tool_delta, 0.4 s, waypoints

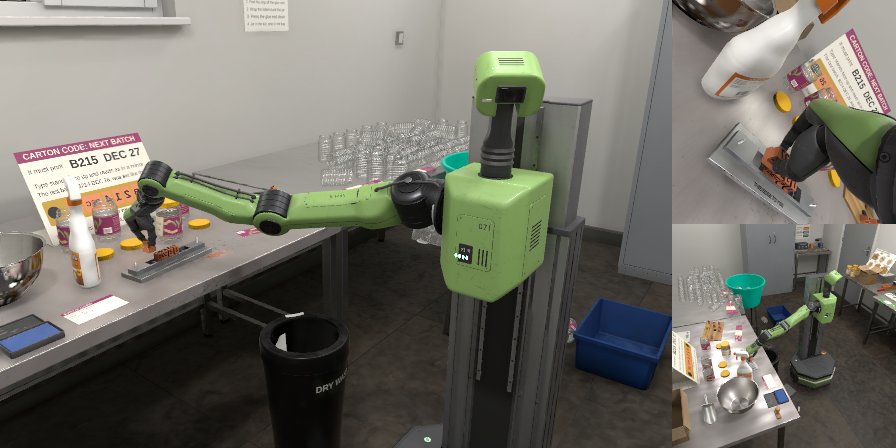R -492 522 1366, 14 95 27, -86 -2 51, 5, tips 15 32 124, 16 59 126, 7 46 62, -10 43 56. Base. Camera 614, 0 33 94, 100 1 0

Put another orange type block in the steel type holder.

R499502502499500501495t501513496i502487495m500500500r500500500 B500500500
